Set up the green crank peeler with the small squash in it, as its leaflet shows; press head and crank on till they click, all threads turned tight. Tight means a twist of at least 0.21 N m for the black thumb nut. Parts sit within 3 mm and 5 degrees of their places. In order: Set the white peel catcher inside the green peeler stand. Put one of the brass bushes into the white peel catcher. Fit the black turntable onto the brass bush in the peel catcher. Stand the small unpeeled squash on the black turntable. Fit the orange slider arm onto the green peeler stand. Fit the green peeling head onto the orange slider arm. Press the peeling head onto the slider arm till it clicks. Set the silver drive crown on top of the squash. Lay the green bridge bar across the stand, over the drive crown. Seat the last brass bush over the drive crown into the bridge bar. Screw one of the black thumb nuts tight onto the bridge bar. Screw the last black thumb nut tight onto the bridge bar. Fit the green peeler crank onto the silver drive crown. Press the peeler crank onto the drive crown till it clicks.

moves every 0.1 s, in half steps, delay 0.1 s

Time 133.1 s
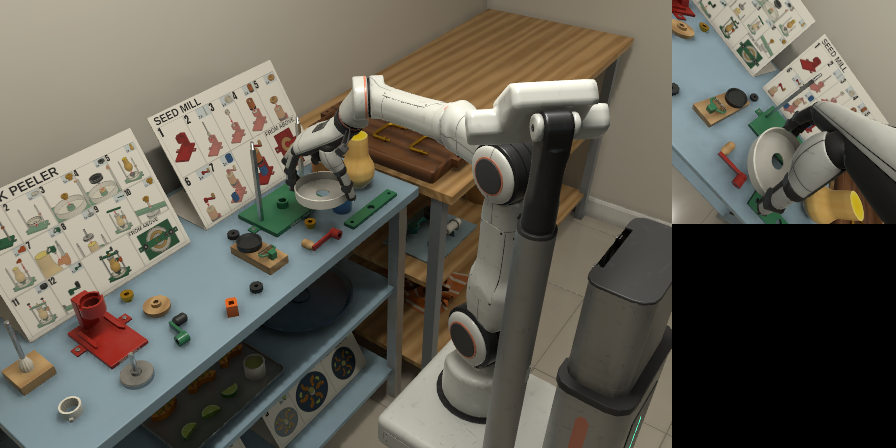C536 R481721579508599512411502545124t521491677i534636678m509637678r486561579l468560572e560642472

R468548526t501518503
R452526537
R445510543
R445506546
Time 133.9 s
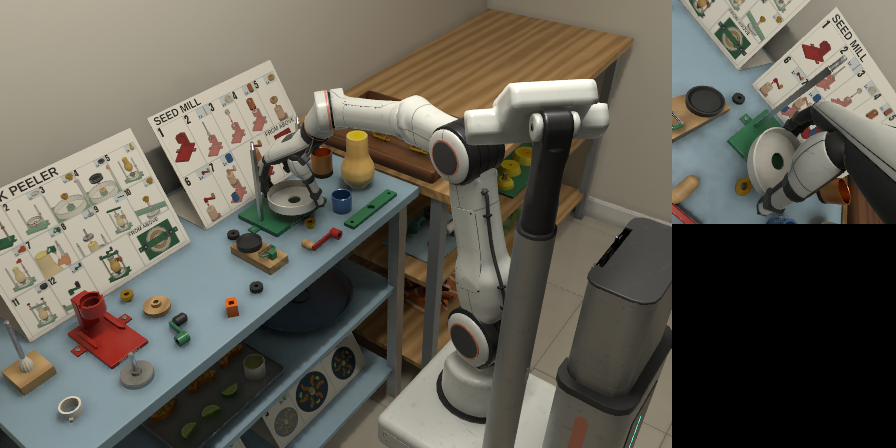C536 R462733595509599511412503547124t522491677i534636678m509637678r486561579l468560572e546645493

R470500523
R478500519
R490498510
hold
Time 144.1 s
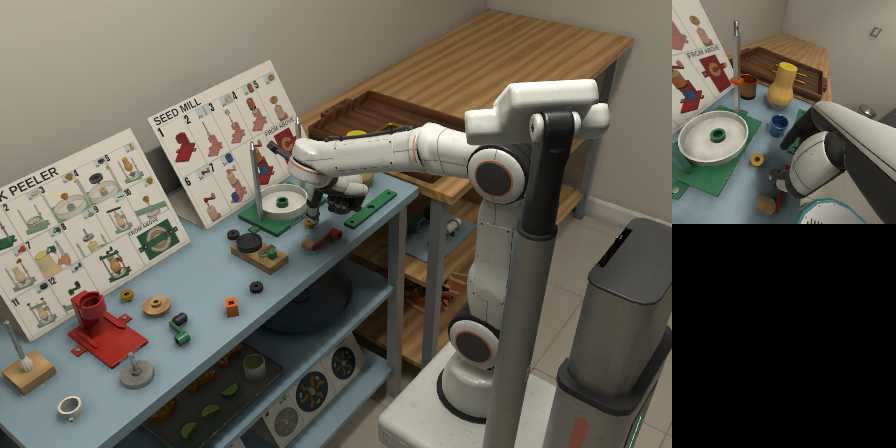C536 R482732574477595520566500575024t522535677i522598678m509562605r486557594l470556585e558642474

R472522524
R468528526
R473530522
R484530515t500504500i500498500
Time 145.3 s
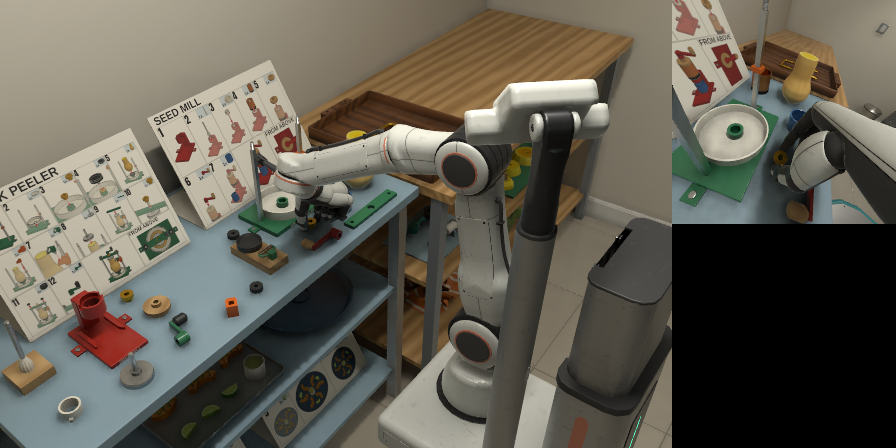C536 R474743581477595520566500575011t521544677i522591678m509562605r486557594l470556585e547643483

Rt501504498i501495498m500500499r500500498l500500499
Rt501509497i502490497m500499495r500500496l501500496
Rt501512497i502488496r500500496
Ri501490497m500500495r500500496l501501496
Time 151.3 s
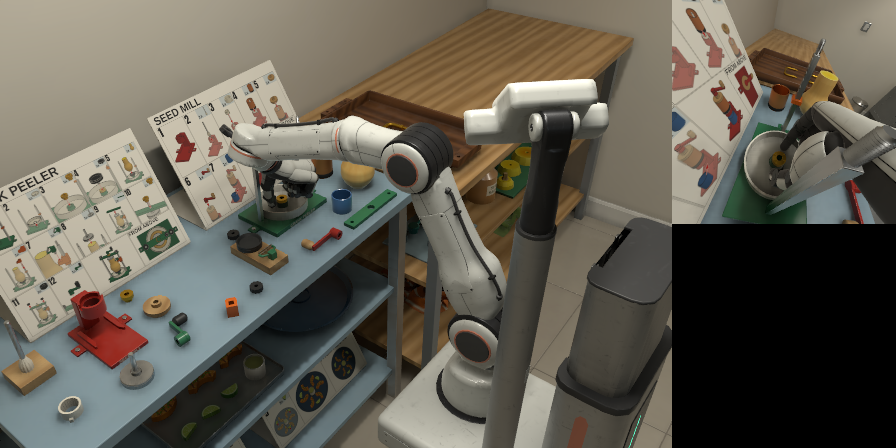C536 R456736599481595523576500565022t521536677i522597678m509561601r486557591l470555583e526652498

R514462485
R521464476m500501502
R528470469m500501502
R526480472
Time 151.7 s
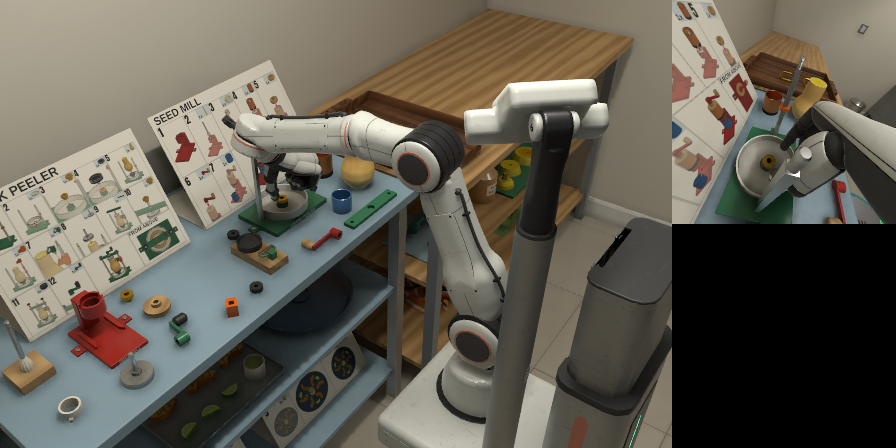C536 R460729595481595523576500565022t521536677i522597678m509561604r486557594l470555585e530650495

R517486480
R509494492498500499500
hold
hold
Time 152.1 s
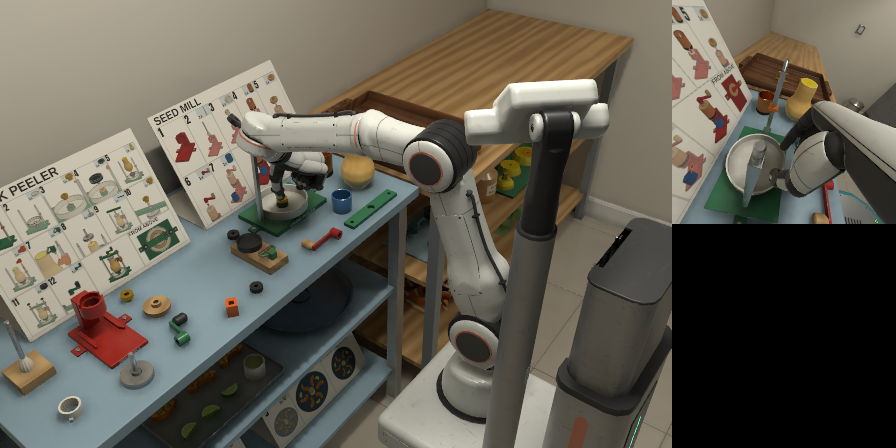C536 R463727592481595523576500565022t521536677i522597678m509561605r486557594l470555585e535647491

hold
R497498490497498498500t500497500i499503501
R488496479495494494500t500491500i499509501
R476494462491490488500t500486500i500514500
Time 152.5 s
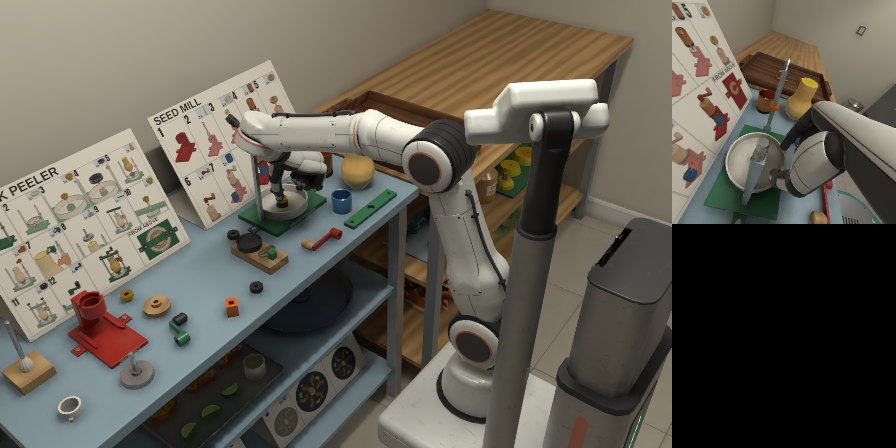C536 R462727590482596521575500566025t521534677i522599678m509561605r486557594l470555585e534648492

R467494445486486485500t500486500i500514500
R459494434483482482500
R456494429483480480500
R455494426481480478500
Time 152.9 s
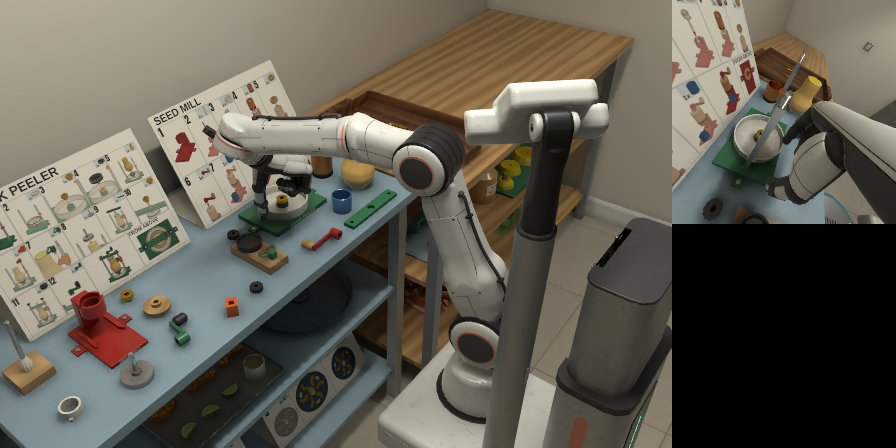C536 R455726578492599510567498574047t521520677i521614678m509562605r486557594l470555585e530649491

R455496426480480480500
R459496434482482481500
R465496441485484484500
R475498456488488489500
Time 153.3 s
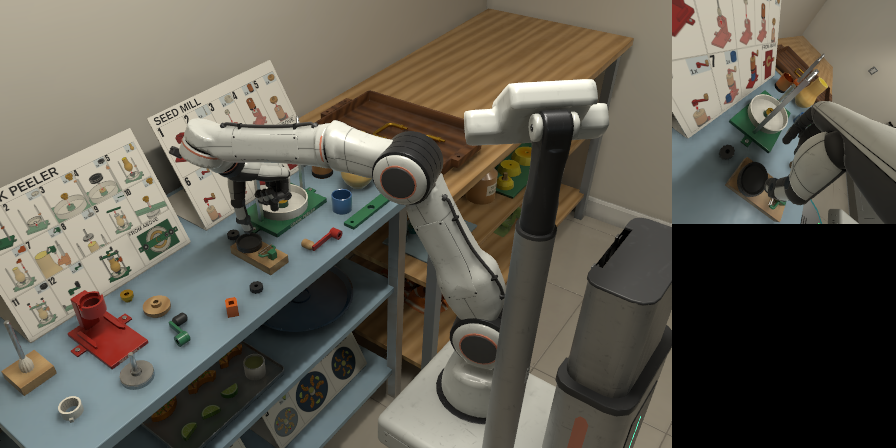C536 R446725562508600497556498583048t521519677i521614678m509562605r486557594l470555585e522652491

R485498474492492494500
R494498488
R500498497497500500500
hold
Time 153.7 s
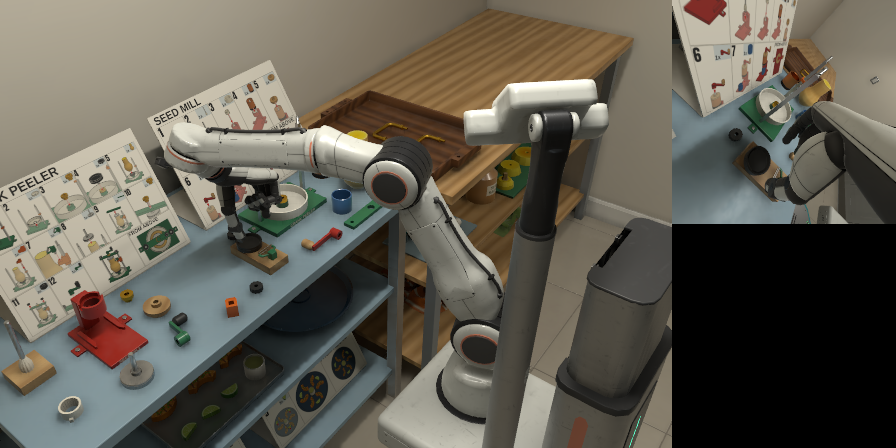C536 R443725556513599493552499586048t521519677i521614678m509562605r486557594l470555585e518654491

hold
R504498501
hold
R504498501
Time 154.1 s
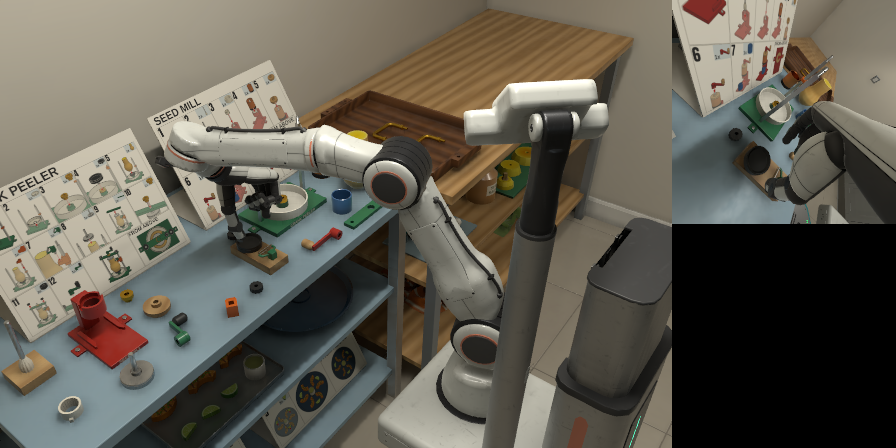C536 R443725556512599493552500585048t521519677i521614678m509562605r486557594l470555585e517654491

R505498504
hold
R503498500
hold
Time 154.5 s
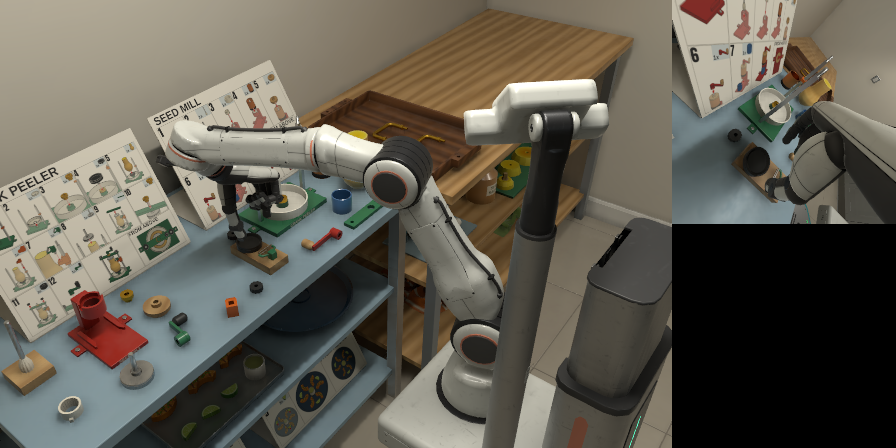C536 R443725557512599492552500585048t521519677i521614678m509562605r486557594l470555585e518654491

hold
R499508502
R492520504
R486534505
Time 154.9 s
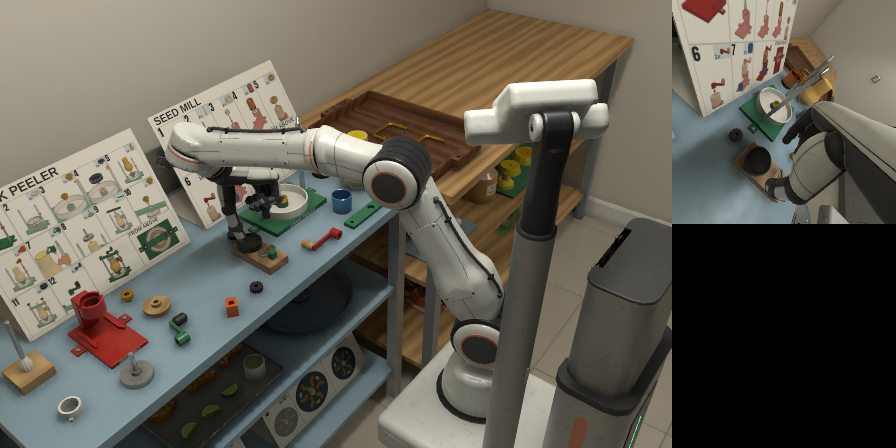C536 R442726557512599492552500585048t521519677i521614678m509562605r486557594l470555585e517654491

R484542505
R488540506
R493534502t500506500i500497500
R497526500t500508500i500495500
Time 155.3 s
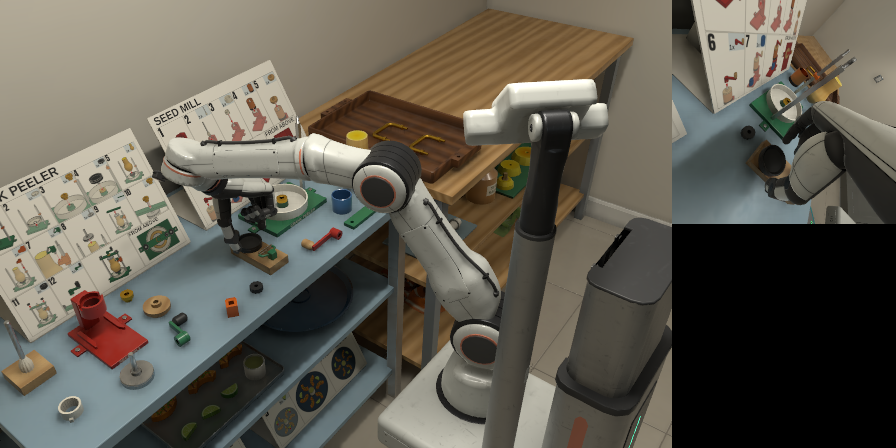C536 R439736558513599492552500585047t521520677i521614678m509562605r486557594l470555585e513658493

R499520502
R502510501t500505500i500494500
Rt500504500i500494500
Rt500504500i500494500
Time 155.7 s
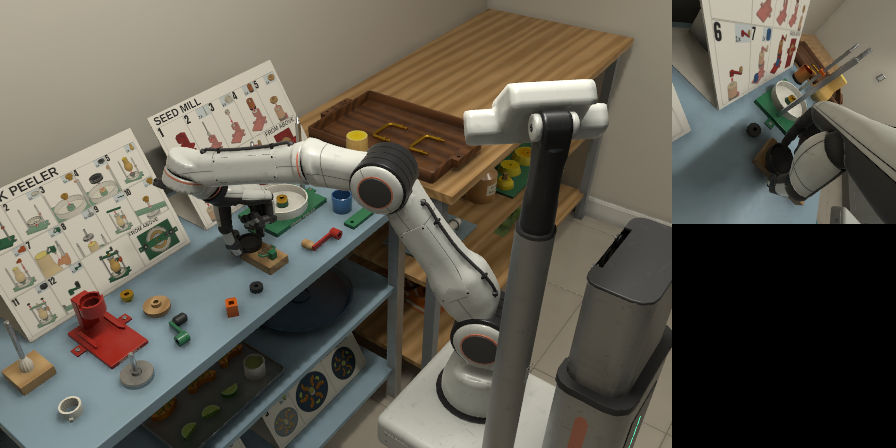C536 R438739558513599492552500586035t521528677i521607679m509561605r486557594l470555585e512658493

Rt500505500i500498500
Rt500506499i500492499m500500499r499500499l500500499
Rt501513497i501485497m500500496r500500496l500500496
Rt501518496i502479496m500499495l501500496
Rm500500495r500500496l501501496
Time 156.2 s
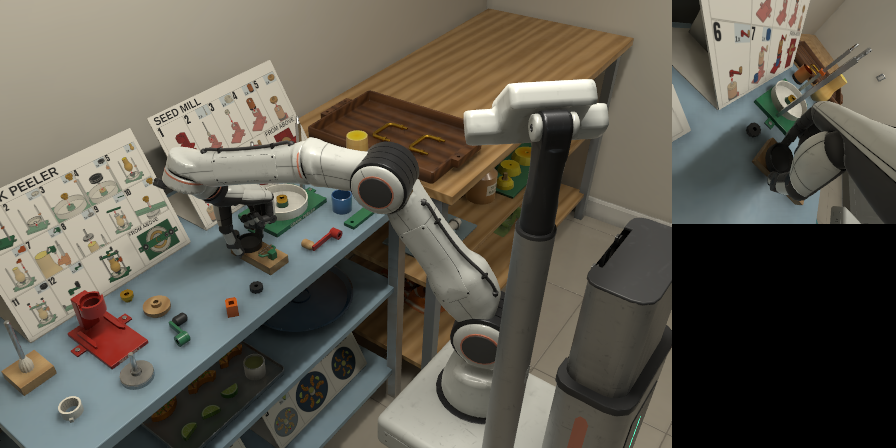C536 R438739558512599492552500586032t521529677i521604678m509562603r486557591l470555583e512658493

Rt501520496i502480496m500500495r500500496l501501496
Rm500500496r500500496
Rm500500496r500501496l500501497
Rm500500496r499501496l500501497
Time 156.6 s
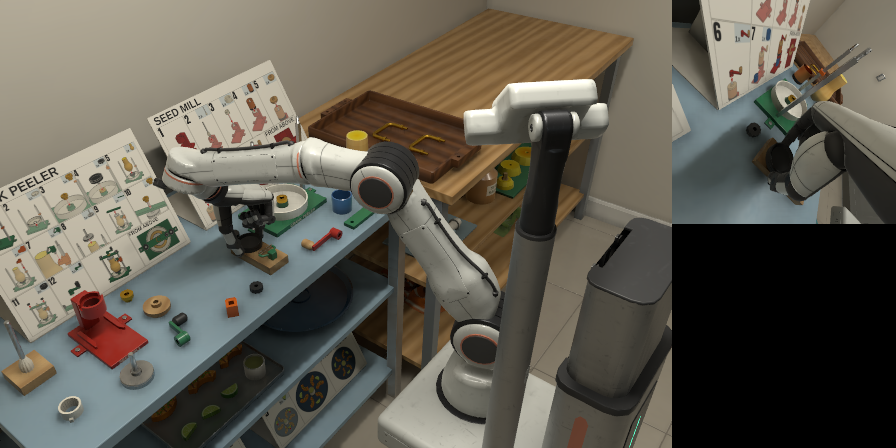C536 R438739558512599492552500586032t521530677i521604678m509561597r486557586l470556578e512658493

Rm500500496r499501496l500501497
R500498500m500500496r499501496l500501497
hold
Rm500501497r500502498l500501498
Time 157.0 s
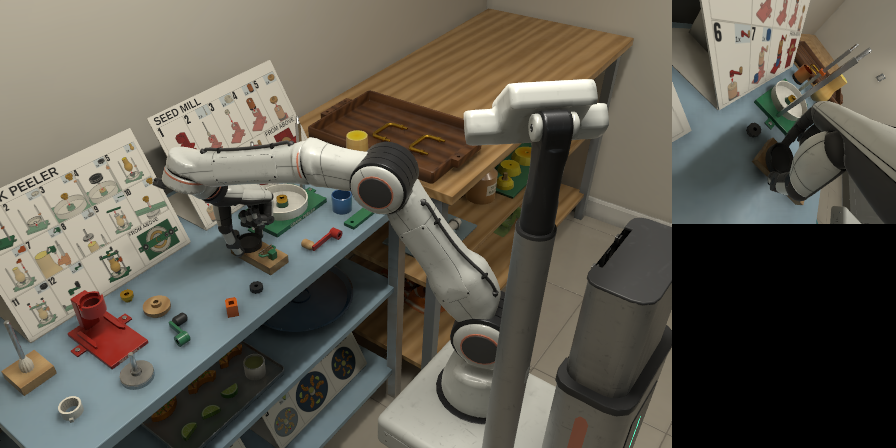C536 R438739558512599492552500585032t521530677i521604678m509561592r486558582l469558574e512658493

R503498500
Rm500502498r500502499
R503490500
R503478500
R502466501
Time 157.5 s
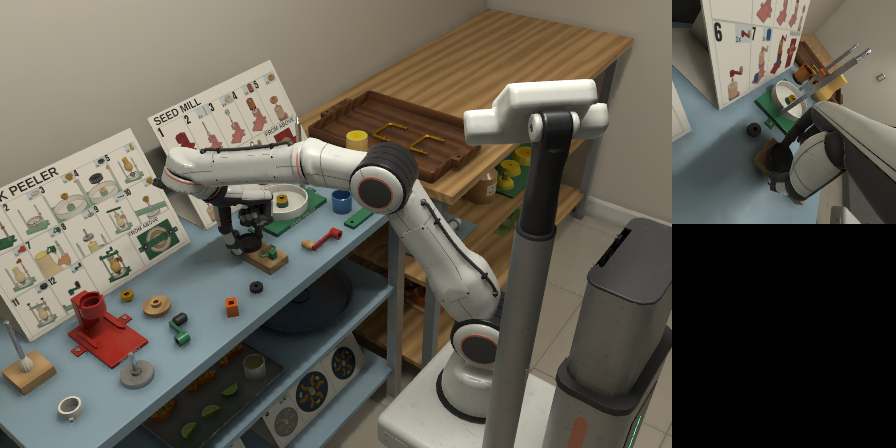C536 R438738558512599492552500585033t521530677i521604678m509563589r486560580l469559573e512658493

R503456502500498500500
R517460508498490499500
R538472513498478499500
R554482518500468500500
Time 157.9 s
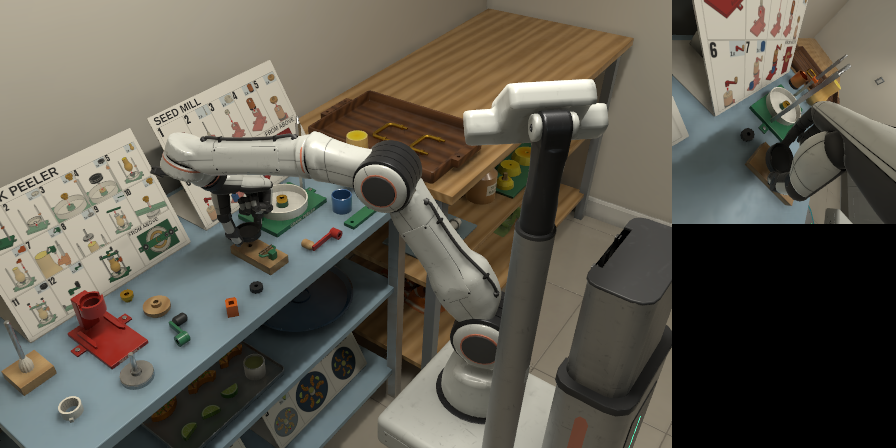C536 R439731559513599493549500587033t521530677i521604678m509564589r486560580l469559573e514657492

R561484519502462501500
R563484520502462501500
R562484521500462500500
R558486523500464500500
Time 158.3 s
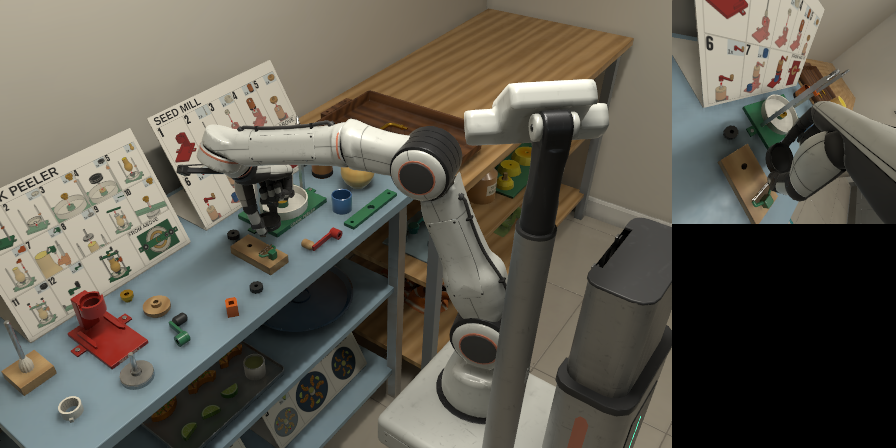C536 R452727563515599496524500597033t521530677i521604678m509564589r486560580l469559573e531648487

R554486525502464501500
R545486527502462501500
R537488531502462501500
R526490535500462500500
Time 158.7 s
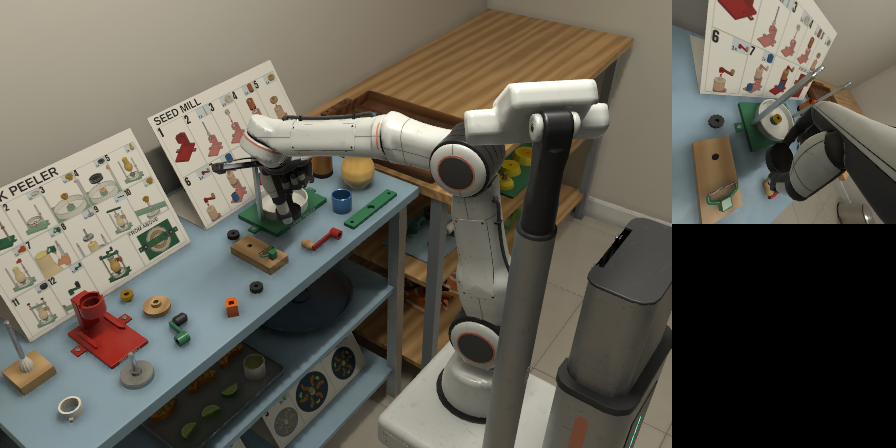C536 R463725569516599500495501600033t521530677i521604678m509564589r486560580l469559573e546643482

R517490540500462500500
R506490542500464503500
R496492545500464503500
R488494546502464501500
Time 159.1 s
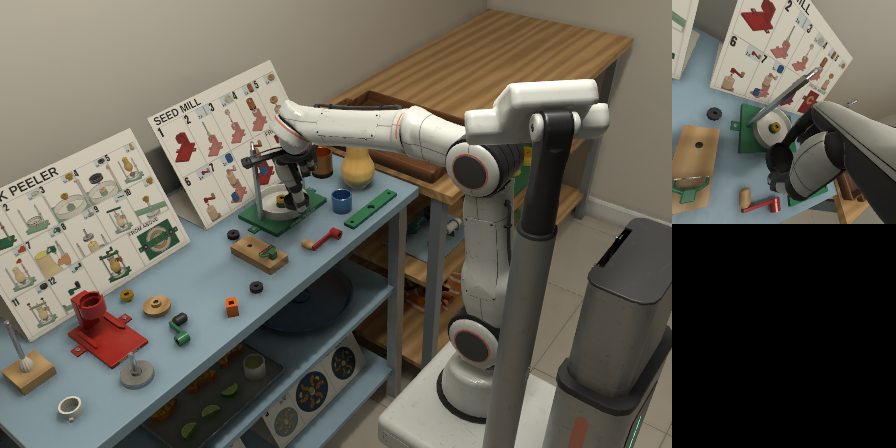C536 R466723577515599503467502594033t521530677i521604678m509564589r486560580l469559573e551643480

R482496547502466501500
R478496546500470503500
R476496545500472503500
R477496543500472503500
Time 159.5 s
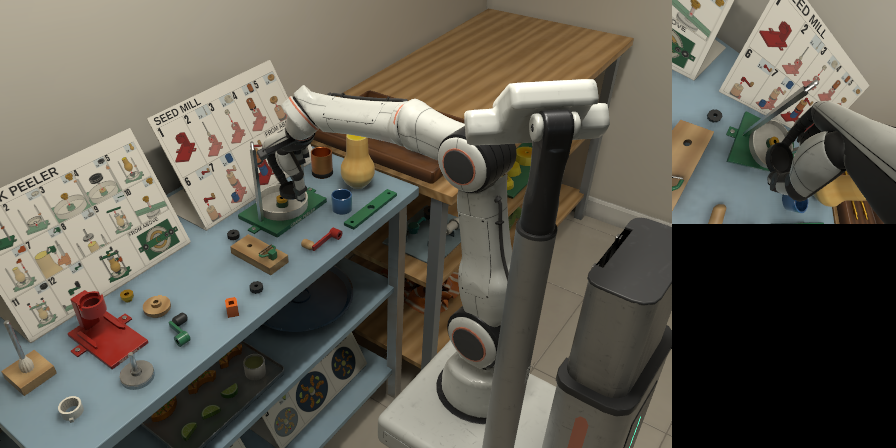C536 R463723588514599507443502582033t521530677i521604678m509564589r486560580l469559573e548644485

R477498540500472503500
R479506537500474503500
R483520532502478501500
R489528522502486501500
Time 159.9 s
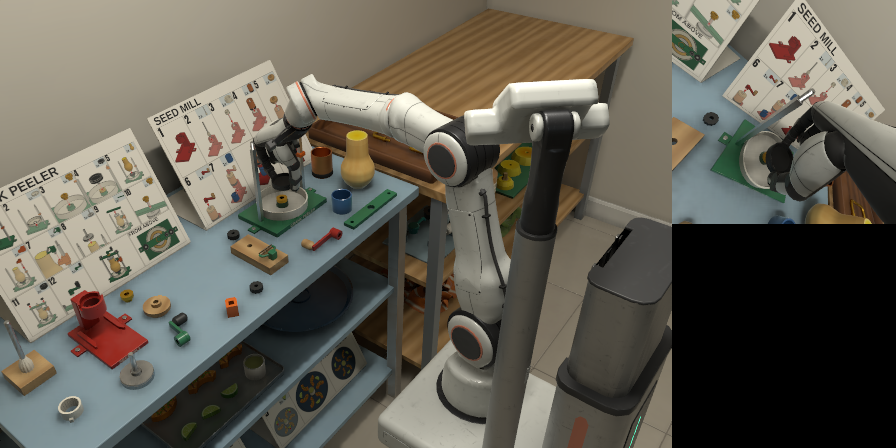C536 R458723597512599510427502569033t521530677i521604678m509564589r486560580l469559573e543646493

R494528511500494503500
R499520502
R500508497
hold
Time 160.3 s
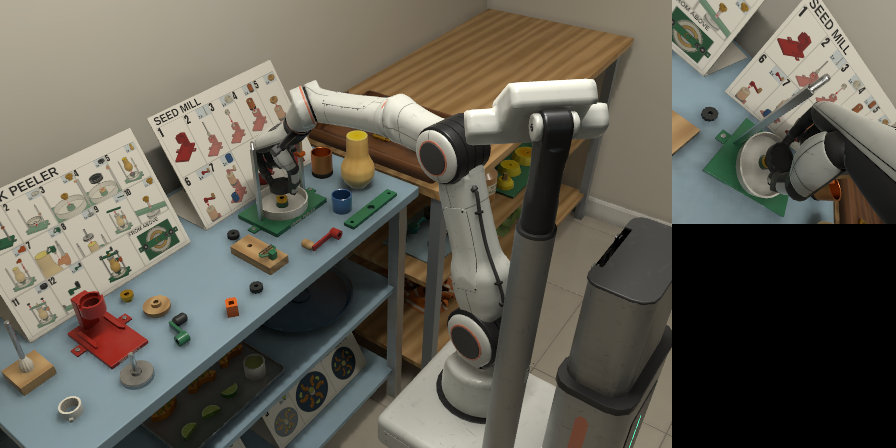C536 R456729600511599511423502564033t521530677i521604678m509564589r486560580l469559573e541647496

hold
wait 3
R502498497
hold
hold
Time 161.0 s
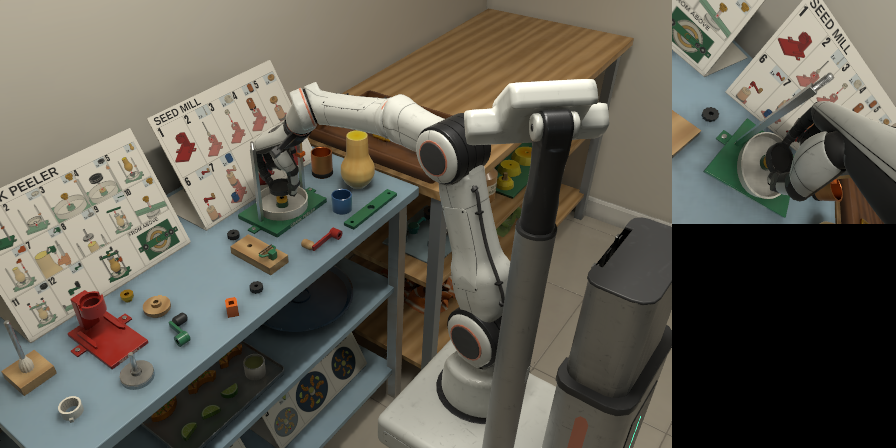C536 R456729600511599511423501564033t521530677i521604678m509564589r486560580l469559573e541647496

hold
R501504498
R501510498
R501516498
R501516498
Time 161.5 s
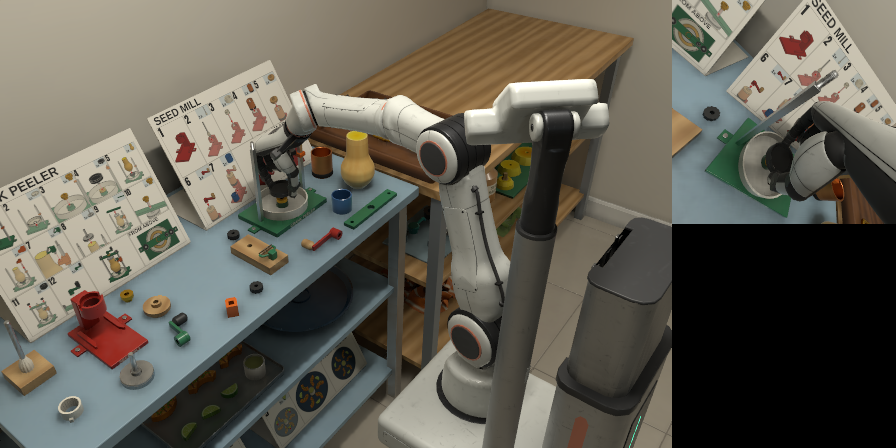C536 R456731600511599511423501564033t521530677i521604678m509564589r486560580l469559573e541647496

R501514498t500519496i503480496r500501499
R501510498
R501506498
hold
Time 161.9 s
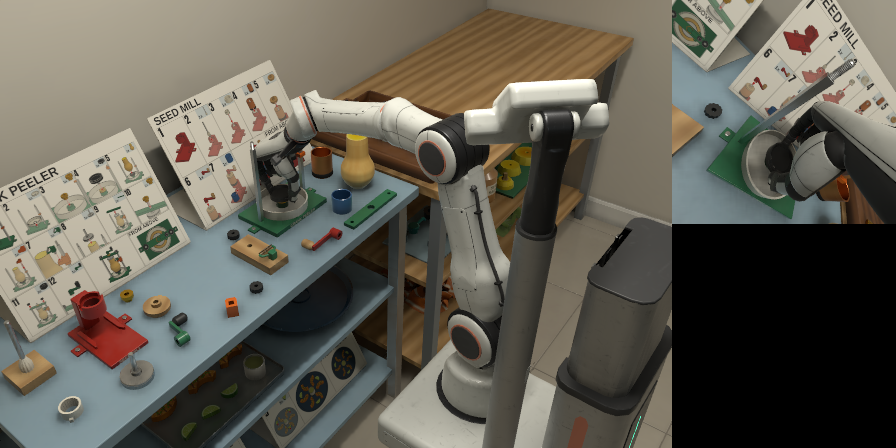C536 R455734600511599511423501564033t520530676i522604678m509564589r486561580l469559573e541647497

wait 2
Rt501510498i501490498
Rt501500500i500499500
Rt500499500i500501500
Rt500499500i500502500
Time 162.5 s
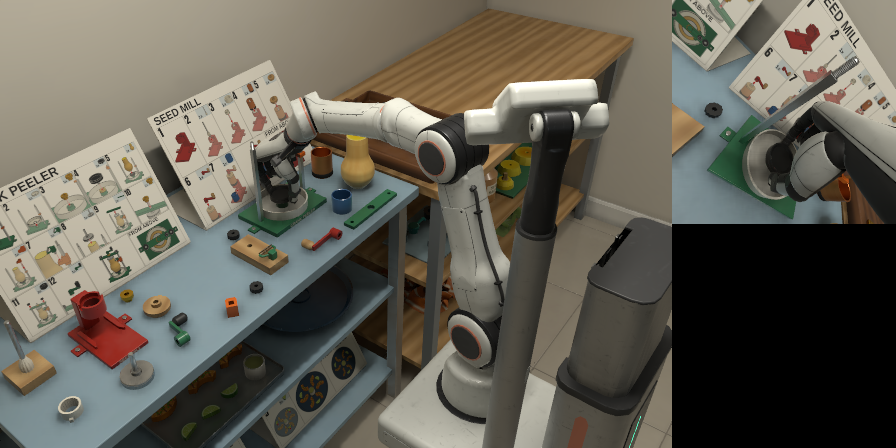C536 R455734600511599511423501564034t520529676i522605678m509564589r486561579l469559573e541647497

Rt499499500i500502500
Rt500498500i500502500
Rt500495500i500504500m500499506r500498505l500499502
Rt501496500i500503500m500499508l501497508
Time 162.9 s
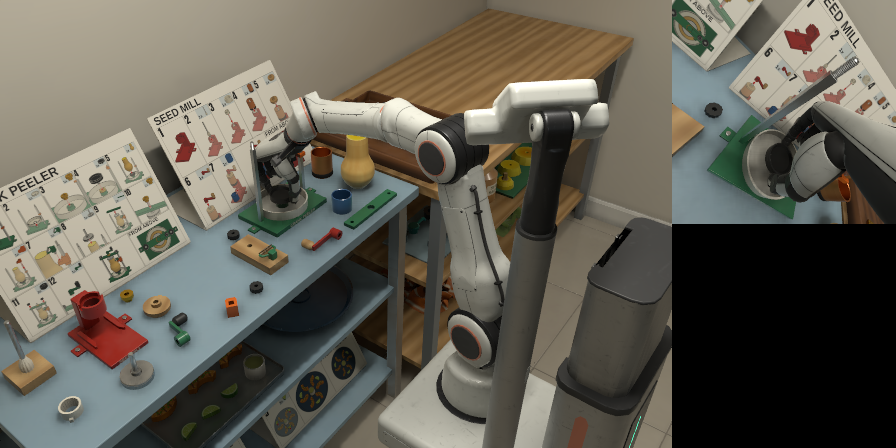C536 R455734600511599511423501564038t520527677i522608678m509563589r486561580l469559573e541647497

Rm500501510r500498510l500499506
Rm500500509r500498507l501499503
R503494500t501498500i500501500m500499508r499500505l501500502
R501486498r500500503l501500502
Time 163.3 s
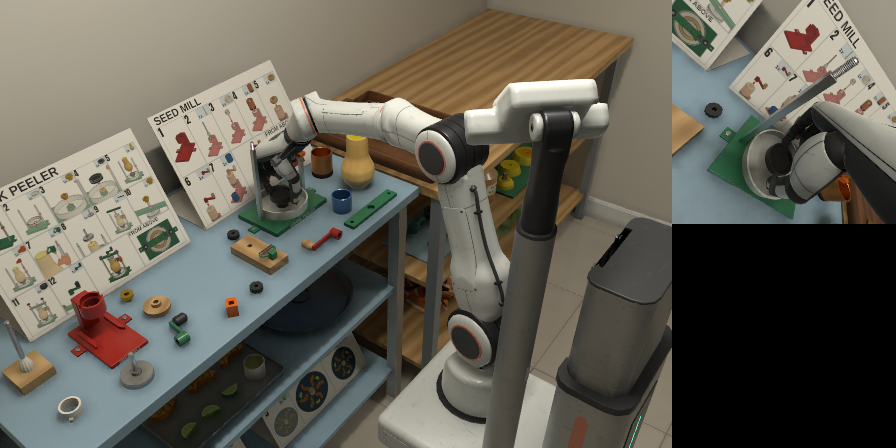C536 R455734600511599511423501564042t521523677i522610678m509563600r486558589l469557579e541647497

R501472498r500500503l500500502
R501460498t500499500i500501500m500500501l500500502
R503458500r500499502l500500502
R501466498l500500502
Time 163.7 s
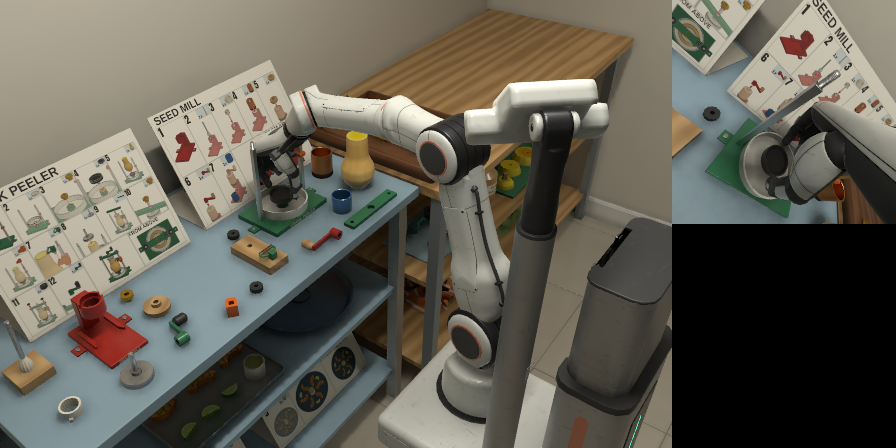C536 R455729600511599511423501564043t521522677i521611678m509562605r486558593l469557581e541647496

R501480498
Rl501499501
Rl501499501
Rl501499501
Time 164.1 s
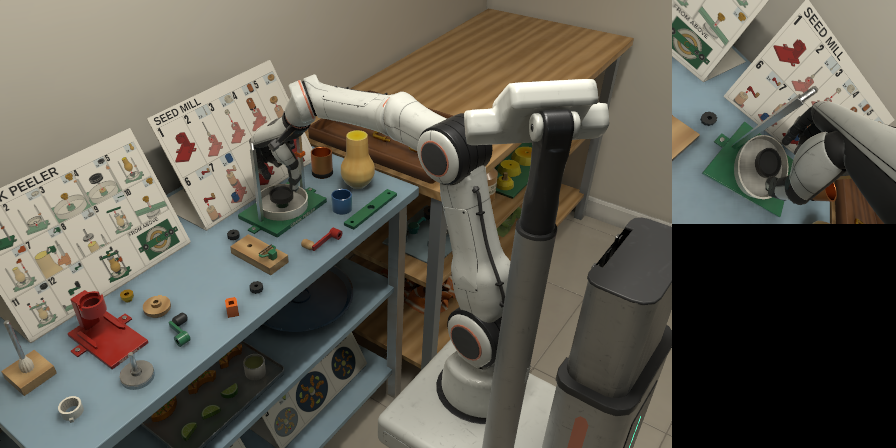C536 R455724600511599511423501564044t521521677i521611678m509562605r486557594l469556583e542647496

hold
Rt500499500i500502500m500500501
Rt500491502i502511502m499501517
Rt500478502i506520502m498515545
Rt500470500i508530500m499555566
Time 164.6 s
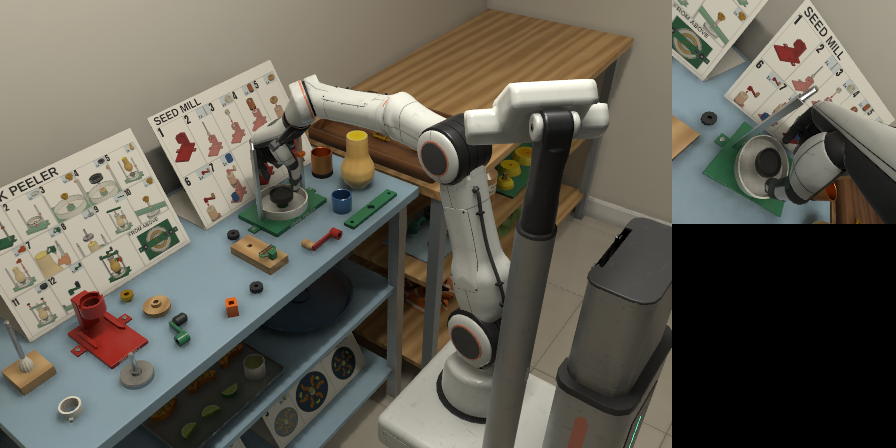C536 R455725600511599511423501564053t521516678i522619680m508561616r486557594l470555584e542647496

Rt500473497i509526497m501582553
Ri507515497m502561525
Rm502535502
Rm501514499
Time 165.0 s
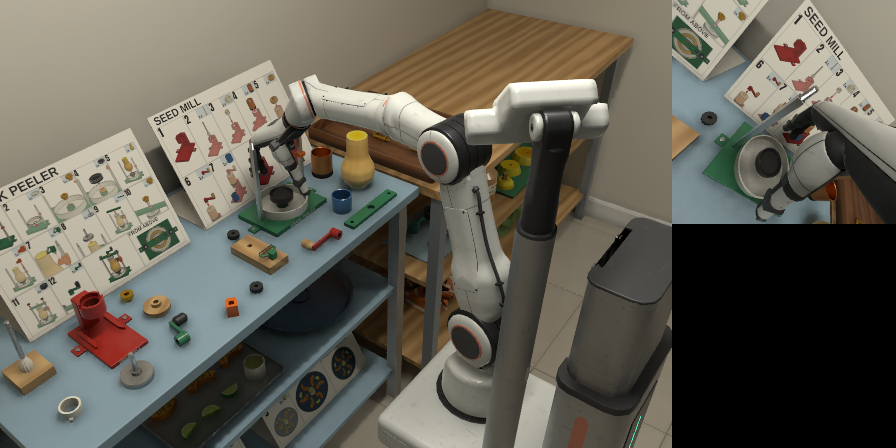C536 R455725600511599511423501564136t521485676i533647677m509638678r486557594l470555584e542647496

Rm500509500
Rt500506502i500496501m500496501
R505488494t500511501i500490501m500488500
R510474490t500515501i500486501m500488500
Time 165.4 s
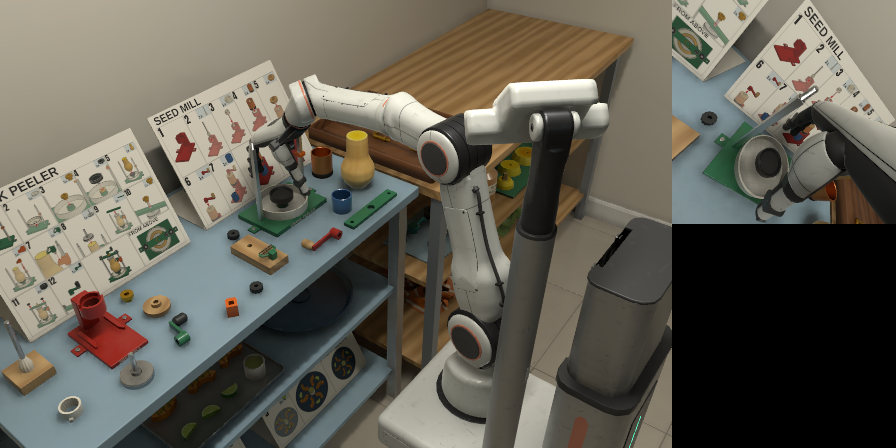C536 R455725600511599511423501564136t521487676i534646678m509645678r486557594l470555584e542647496

R516450482t500511500i500489500m500489500
R523428472t500510500i500490500m500488500
R532410467500504500500t500512500i500490500m500488500
R541408466499510504500t500512500i500490500m500488500
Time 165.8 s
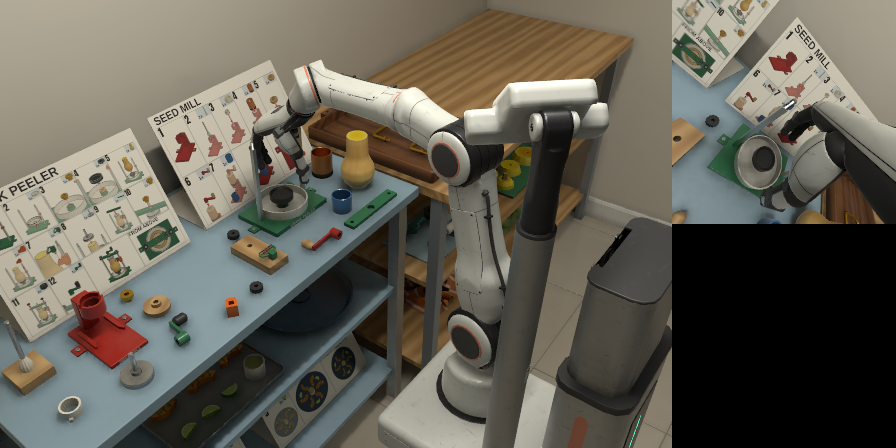C536 R459712595510599511423501564105t521503677i534630678m509629678r486557594l470555584e545645491

R546418472500518510500t500510500i500490500m500495500
R553434480501526516500t500503500i500497500m500495500
R551456489501532518500t500502500i500496500m500496500
R548472493501534518500t500500499i500500499m500498500
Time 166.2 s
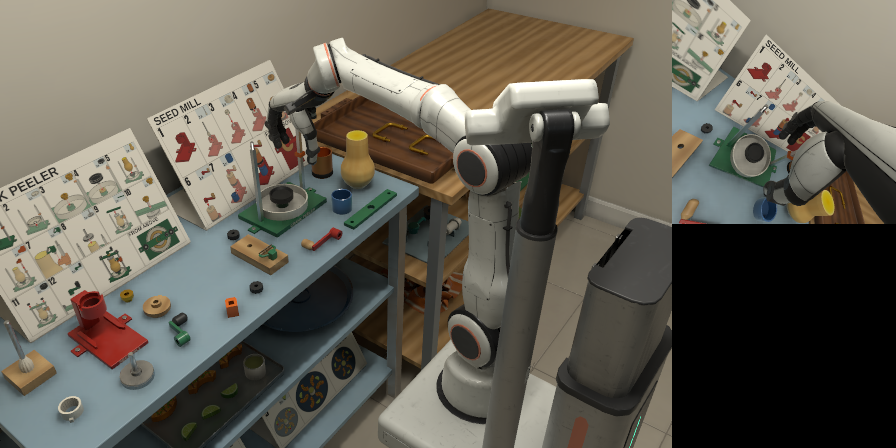C536 R469696590502599511435493575085t521514677i534620678m509620678r486557594l470555584e554642480

R544484498501534518500t500506500i500496500m500497500r500501498l500500498
R542490501501532518500t500501500i500498500m500499500r499500500l500500501
R539496502501532518500l500500501
R539498502504532518500r500500501
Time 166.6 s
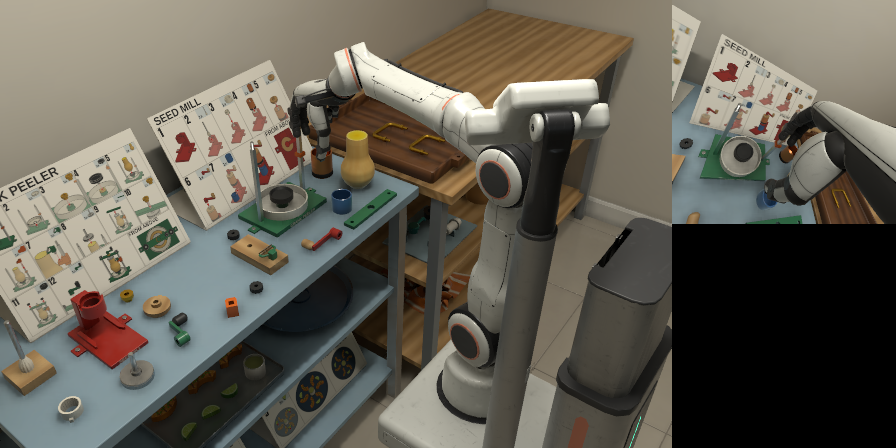C536 R478693590490599513457484589079t521517677i533617678m509617678r486557593l470555584e561642470

R538500503504532518500
R536500502502530517500
R535500504502530517500
R535500504502530517500
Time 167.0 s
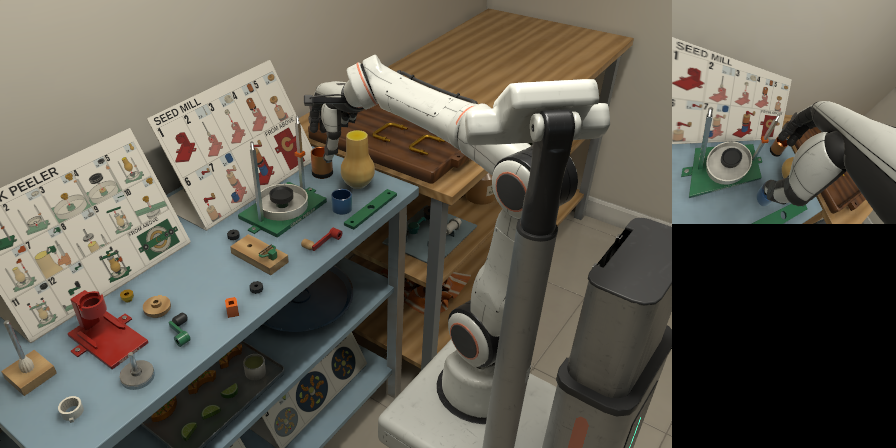C536 R485693590479596519483478596080t521516677i533617678m509617678r486557594l470555585e566643463

R533502502502530517500
R533502502502530517500
R533500502502530517500
R534500501502530517500
